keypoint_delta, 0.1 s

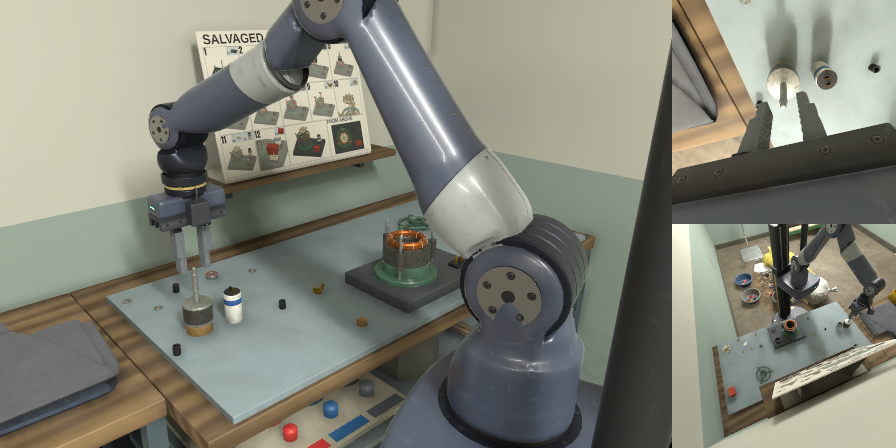R -233 375 826, 0 100 0, 75 0 66, 30. Base. Camera 514, 0 35 94, 100 0 0

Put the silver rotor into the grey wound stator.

R500524502500499500500499500 B500500500
